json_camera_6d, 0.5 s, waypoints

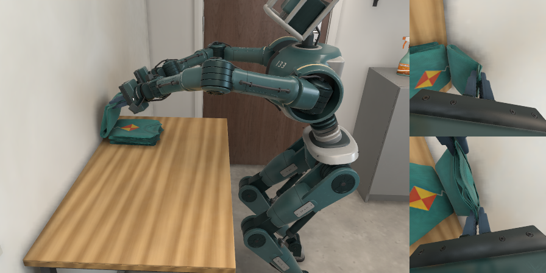R -320 -179 1322, -91 41 12, -42 -84 -35, 6. L -332 -120 1210, -86 23 46, -42 -83 -37, 8. Base. Camera 1373, 1 -89 -46
{"right": {"position": [-0.320, -0.179, 1.322], "rotation": [0.043, 0.370, -0.928, -0.422, -0.835, -0.352], "gripper": 0.006}, "left": {"position": [-0.332, -0.120, 1.210], "rotation": [-0.299, 0.507, -0.808, -0.416, -0.832, -0.368], "gripper": 0.008}, "base": [0.000, 0.000, 0.000]}

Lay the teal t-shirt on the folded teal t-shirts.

{"right": {"position": [-0.235, -0.124, 1.347], "rotation": [0.115, 0.353, -0.928, -0.523, -0.773, -0.359], "gripper": 0.005}, "left": {"position": [-0.235, -0.065, 1.234], "rotation": [-0.209, 0.530, -0.822, -0.514, -0.775, -0.368], "gripper": 0.008}, "base": [0.000, 0.000, 0.000]}
